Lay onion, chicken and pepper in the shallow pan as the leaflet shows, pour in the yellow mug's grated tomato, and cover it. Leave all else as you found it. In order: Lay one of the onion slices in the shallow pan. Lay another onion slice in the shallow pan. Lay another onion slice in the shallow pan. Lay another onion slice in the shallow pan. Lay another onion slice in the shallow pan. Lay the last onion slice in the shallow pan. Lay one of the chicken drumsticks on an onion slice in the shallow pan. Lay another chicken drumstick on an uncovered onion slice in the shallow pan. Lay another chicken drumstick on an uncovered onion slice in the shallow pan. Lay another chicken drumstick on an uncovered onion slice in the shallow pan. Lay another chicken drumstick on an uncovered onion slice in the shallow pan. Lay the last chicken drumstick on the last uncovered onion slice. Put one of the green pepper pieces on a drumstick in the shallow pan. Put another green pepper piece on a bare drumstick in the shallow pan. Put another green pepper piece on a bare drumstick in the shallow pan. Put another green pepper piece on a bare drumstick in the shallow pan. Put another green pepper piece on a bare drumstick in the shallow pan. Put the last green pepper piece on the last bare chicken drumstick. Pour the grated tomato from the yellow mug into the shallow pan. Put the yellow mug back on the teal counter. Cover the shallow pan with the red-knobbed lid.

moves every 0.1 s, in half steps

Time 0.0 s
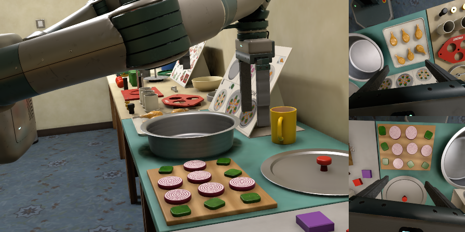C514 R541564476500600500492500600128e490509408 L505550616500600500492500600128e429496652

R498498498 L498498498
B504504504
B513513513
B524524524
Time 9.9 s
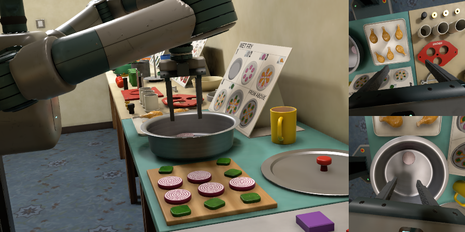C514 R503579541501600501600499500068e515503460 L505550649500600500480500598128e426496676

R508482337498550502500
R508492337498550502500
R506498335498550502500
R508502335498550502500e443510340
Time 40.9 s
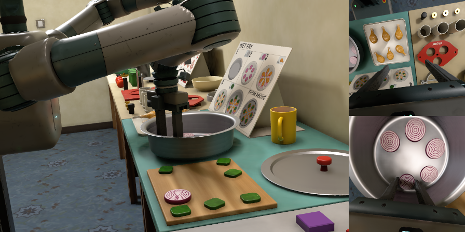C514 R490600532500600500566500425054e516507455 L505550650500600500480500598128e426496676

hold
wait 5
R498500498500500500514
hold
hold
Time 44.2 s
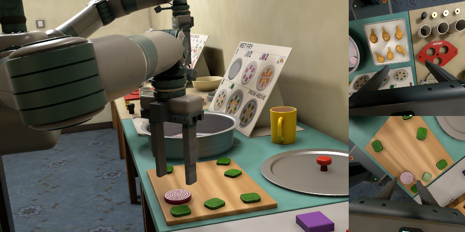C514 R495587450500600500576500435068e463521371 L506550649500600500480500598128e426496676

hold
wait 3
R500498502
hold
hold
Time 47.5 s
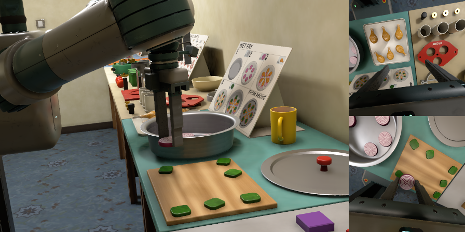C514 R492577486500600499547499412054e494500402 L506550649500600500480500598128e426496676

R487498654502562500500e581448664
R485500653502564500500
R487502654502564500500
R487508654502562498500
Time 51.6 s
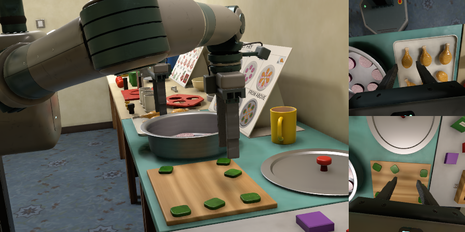C514 R525579459499600501513501401068e481509386 L482586596500600500476500597064e443499669

R542538393
R530540424
R517536452
R507526479
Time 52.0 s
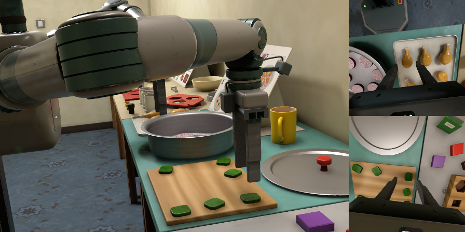C514 R531585444500600500515500401068e475515380 L482586596500600500476500597064e443499669

R503516492
R500508498
hold
hold
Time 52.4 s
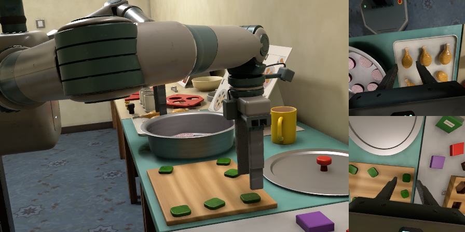C514 R532588443500600500515500401068e475516379 L482586596500600500476500597064e443499669

R498498502
hold
R498498502
hold
hold
L496498501
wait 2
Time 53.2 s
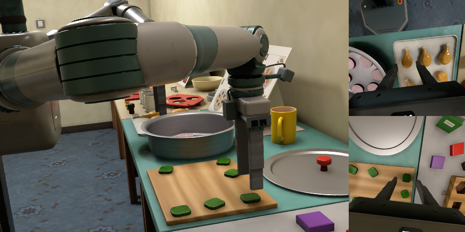C514 R532588443500600500515500401068e475516380 L482586596500600500476500597064e443499669

hold
R498498502500500500483 L498500502500482500500
L498500502500462500500
L498502502500440500500
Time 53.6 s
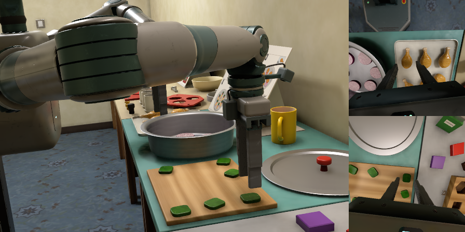C514 R532588443500600500515500401051e475516380 L482586596500600500464500593064e443499669

L498502502500426500500e500492498
R498498500 L498502502500414500500
L498500500500406500500
L498500500500402498500e501488496
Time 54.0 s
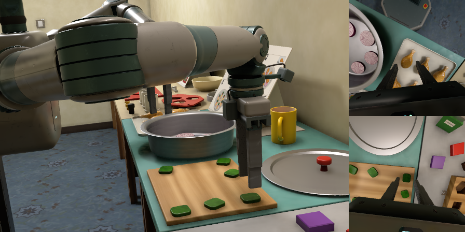C514 R532588443500600500515500401051e475516380 L482587596500600501423499564064e443497668

L498500500500398498500
L498500502498396498500e497486495
L498502502498394500500
L498502502498394500500
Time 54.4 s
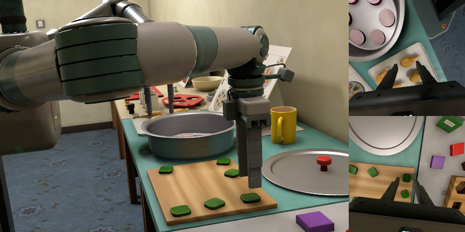C514 R532588443500600500515500401051e475516380 L482587596500600500400500509064e442495668

L498502502500394500500e503486492
L498500500500394500500
L498500500500394500500
L498500500500394500500e501486492
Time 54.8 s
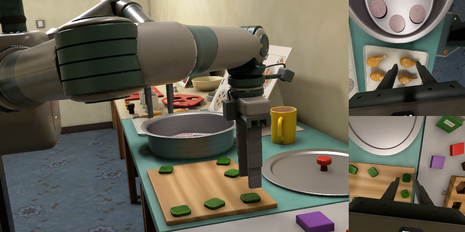C514 R532588443500600500515500401051e475516380 L482588596500600500414500449064e443493667

L498500502500394498500
L498500502500396498500
L498502500500396498500e501484494
L498502500500398500500
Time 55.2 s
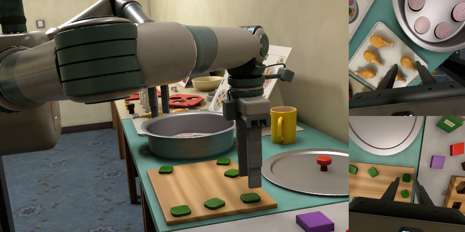C514 R532588443500600500515500401051e475516380 L482588596500600500460500408064e442491665

L498504502500404500500
L498518502500416500500e510520503
L498534502500434500500e515536508
L498544502500458500500
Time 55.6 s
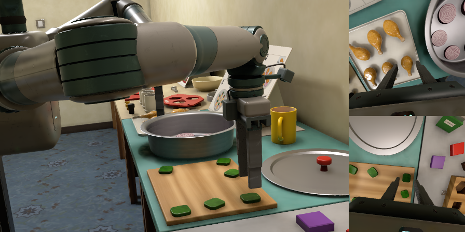C514 R532588443500600500515500401051e475516380 L482592596500600500506500400064e443492665

L498544502
L498534500
L498524500
hold
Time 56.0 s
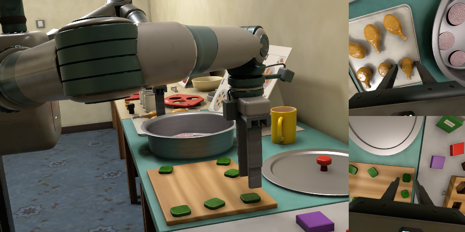C514 R532588443500600500515500401051e475516380 L482598596500600501511501401064e446496666

hold
hold
hold
L498498500500500498478
hold
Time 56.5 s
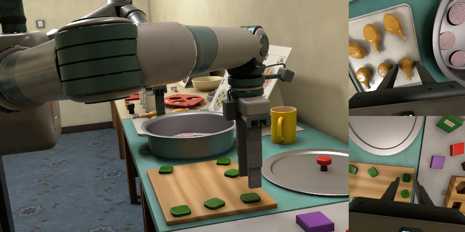C514 R532588443500600500515500401051e475516380 L482598596500600501511501401048e446497666

hold
hold
L498486502
L498464502498500500496
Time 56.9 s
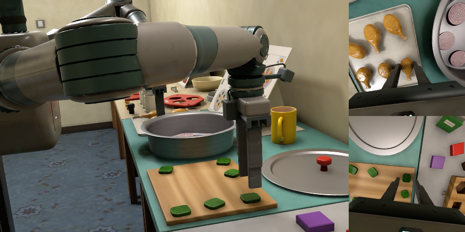C514 R532588443500600500515500401051e475516380 L482597596501600501511501401045e446497666

L501432492498502500500
L508402473500508500500e493444479
L521396442500524500500e522434451
L534410406502546500500e558440422
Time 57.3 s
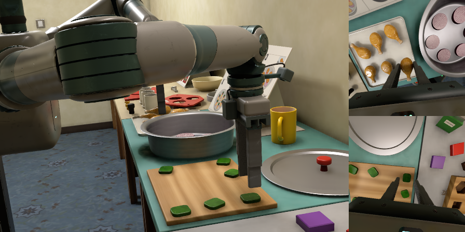C514 R531588443500600500515500401051e475516380 L484582591501600500503500400045e444489663

L545436377500572502500e587460402
L549462362500592502500e603482390
L552478354498602502500e606500384
L550490352498608500500e605514382
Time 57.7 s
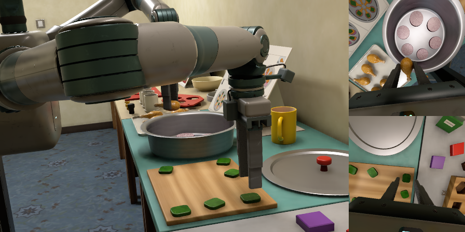C514 R532588443500600500515500401051e475516380 L493575568499600501453500412045e460483645

L552498352498610498500e599524377
L552504354498610498500e593534376
L552514354498602500500e586542373
L552526358498588500500
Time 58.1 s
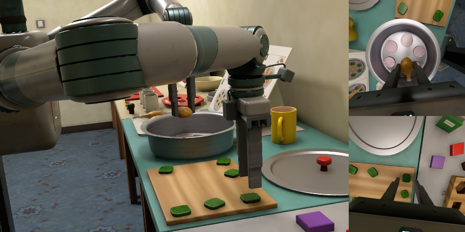C514 R532588443500600500515500401051e475516380 L502576543499600501410500456045e477487624

L547550374498566498500
L537578402498540498500
L523590439498520498500
L510582471
